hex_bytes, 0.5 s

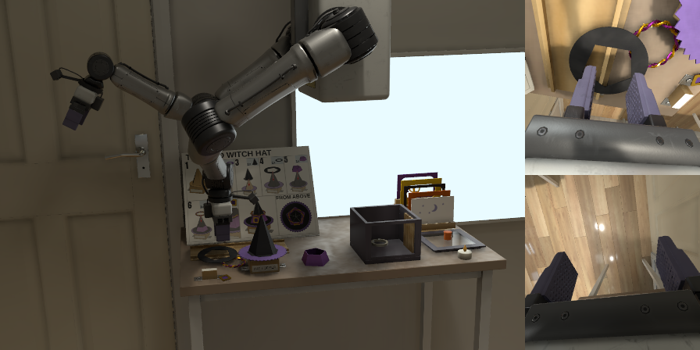R -540 218 1663, -50 87 -6, -12 0 99, 94. L -136 554 1623, -1 100 2, 18 2 -98, 38. Base. Camera 628, -1 23 97, 100 3 0

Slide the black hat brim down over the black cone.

8008008008008008000007F95E482E8697EDBCA995800800800
